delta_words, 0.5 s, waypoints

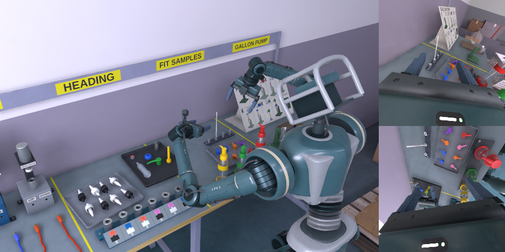R 236 723 1413, -27 95 15, 80 31 -51, 110. L 62 849 1433, 55 24 80, 83 0 -56, 76. Base. Camera 1052, 0 51 86, 100 0 0

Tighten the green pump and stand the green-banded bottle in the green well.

R left 3 up 6 away 4 tipaway 0 L right 0 tipaway 0 B500500500
